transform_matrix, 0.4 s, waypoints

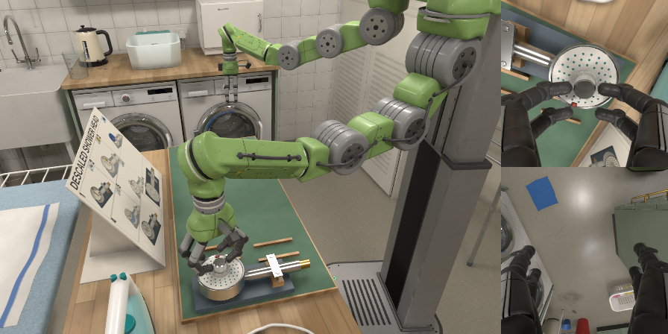R 580 -562 86, 0 0 -100, 0 100 0, 126, tips 18 -74 147, 18 74 147, -18 74 147, -18 -74 147. L 597 450 87, 0 0 -100, 84 54 0, 29, tips 18 23 131, 18 -23 131, -18 -22 130, -18 22 130. Base. Camera 524 994 653, -1 -85 -53, -100 3 -2
right matrix: -1.000 0.000 -0.002 0.580 0.000 1.000 0.001 -0.562 0.002 0.001 -1.000 0.086; gripper: 0.126; thumb: 0.018 -0.074 0.147; index: 0.018 0.074 0.147; middle: -0.018 0.074 0.147; ring: -0.018 -0.074 0.147
left matrix: -0.545 0.839 -0.002 0.597 0.839 0.545 0.001 0.450 0.002 -0.001 -1.000 0.087; gripper: 0.029; thumb: 0.018 0.023 0.131; index: 0.018 -0.023 0.131; middle: -0.018 -0.022 0.130; ring: -0.018 0.022 0.130
base: 0.000 0.000 0.000

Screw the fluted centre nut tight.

right matrix: -1.000 0.000 -0.001 0.580 0.000 1.000 0.002 -0.562 0.001 0.002 -1.000 0.086
left matrix: -0.999 0.048 -0.002 0.605 0.048 0.999 -0.001 0.464 0.002 -0.001 -1.000 0.087
